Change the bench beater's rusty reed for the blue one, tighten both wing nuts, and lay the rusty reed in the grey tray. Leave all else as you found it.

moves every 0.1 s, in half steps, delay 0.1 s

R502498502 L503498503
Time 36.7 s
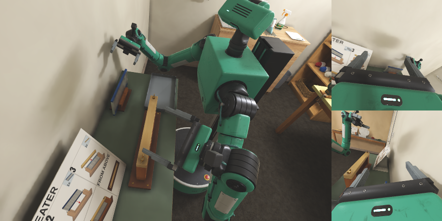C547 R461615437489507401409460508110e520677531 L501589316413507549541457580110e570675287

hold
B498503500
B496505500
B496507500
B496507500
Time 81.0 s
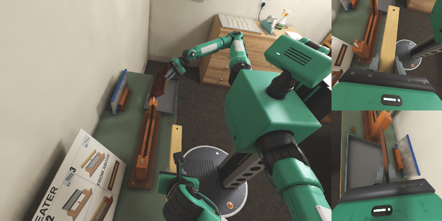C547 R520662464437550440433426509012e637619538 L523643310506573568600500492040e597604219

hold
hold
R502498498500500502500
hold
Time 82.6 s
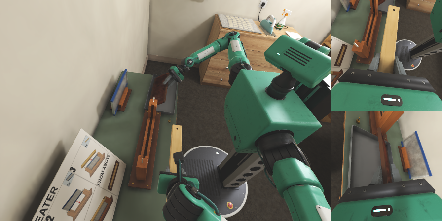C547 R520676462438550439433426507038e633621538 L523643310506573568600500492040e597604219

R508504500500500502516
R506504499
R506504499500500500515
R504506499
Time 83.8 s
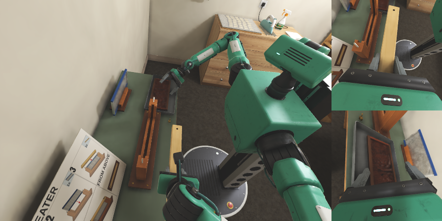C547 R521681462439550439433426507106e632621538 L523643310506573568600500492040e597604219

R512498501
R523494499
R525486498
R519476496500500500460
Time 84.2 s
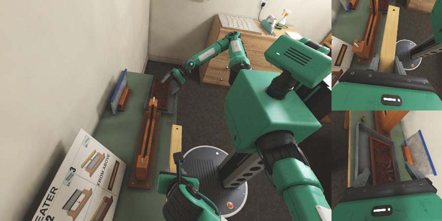C547 R524680462438549439434426507106e634620538 L523643310506573568600500492040e597604219

R507458495499500496460
R491444494498500491460
R467444492496500481465
R447450488494500470500
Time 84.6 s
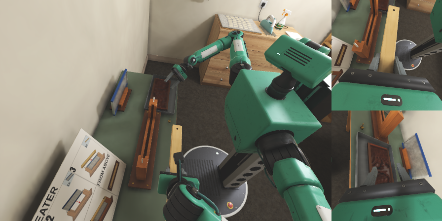C547 R524671461441552438430429507047e637618537 L523643310506573568600500492040e597604219

R438452484495498466500
R436452483495498466500
R433454481493500466500
R427456479493500466500
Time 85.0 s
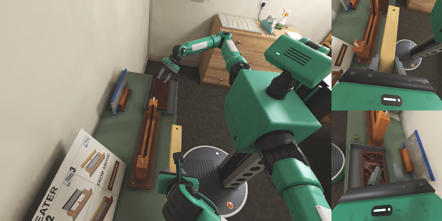C547 R510661458456563436414450509039e618623540 L523643310506573568600500492040e596604219

R419464477495498468500e366522484
R414472474496498470500
R410480471498500475500
R408490471497500479500
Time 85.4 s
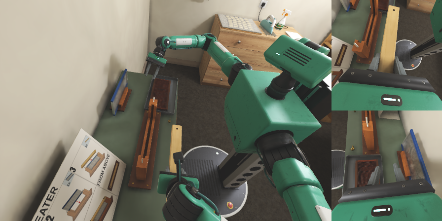C547 R492654452474570434404472509039e591628536 L523643310506573568600500492040e597604219

R408494473496500483500
R406496472498500483500
R406496470497500485500
R408496471497500485500
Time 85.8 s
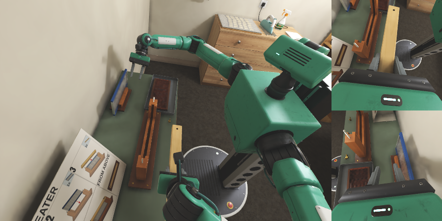C547 R471653446485572432401487509039e566630525 L523643310506573568600500492040e597604219

R417498475499502485500e413490431
R429498480499502487500
R448496486500500492500
R467498492499500496500
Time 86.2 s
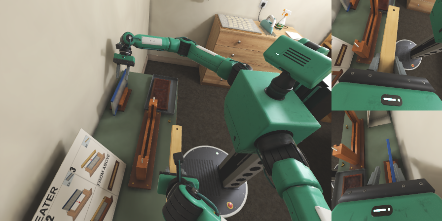C547 R454653440493572431400499509039e547629510 L523643310506573568600500492040e597605219

R486498497
hold
hold
hold
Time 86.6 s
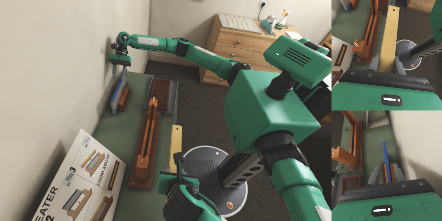C547 R451652439494572431400500509039e543628505 L523643310506573568600500492040e597605219

hold
hold
R502500502
hold
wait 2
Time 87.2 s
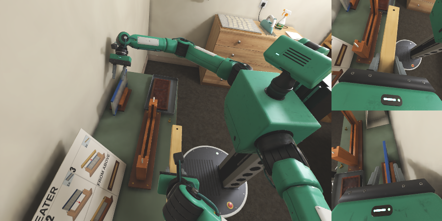C547 R451653440494572431400500509039e543628505 L523643310506573568600500492040e597605219

R504508501
R504518499
R502532498
R503540497
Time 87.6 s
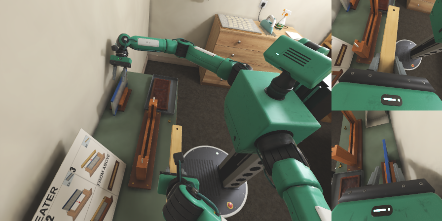C547 R451656439494572431400500509039e543629506 L523643310506573568600500492040e597605219

R503542495
R501538494
R501528494
R503520495
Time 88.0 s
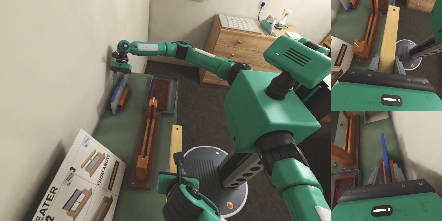C547 R451665438494572431400500509039e543633505 L523643310506573568600500492040e597605219

R503510497
R502502500
hold
R502498500502500500461
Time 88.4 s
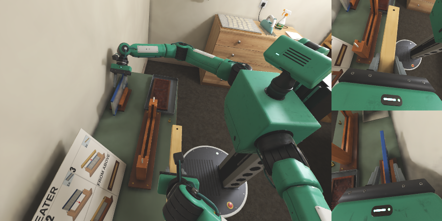C547 R451667437494572431400500509039e543635505 L523643310506573568600500492040e597605219

R502498500
hold
hold
hold
